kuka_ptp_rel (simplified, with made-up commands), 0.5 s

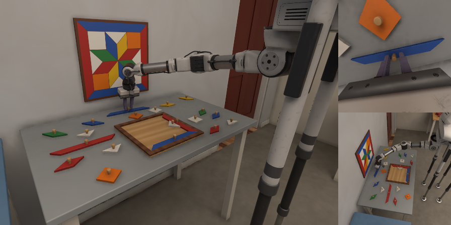R joints 6 81 -95 51 -104 75 -126, 915 219 32, 20 -3 -98, 12 99 -1, 26. Torso joints 645. Base. Camera -56 736 449, 70 -60 -38, -64 -77 3

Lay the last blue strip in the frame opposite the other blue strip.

PTP_REL {A1 -0.15, A2 -0.30, A3 -0.14, A4 -0.34, A5 -0.11, A6 -0.32, A7 -0.08}
GRIP(0.0)
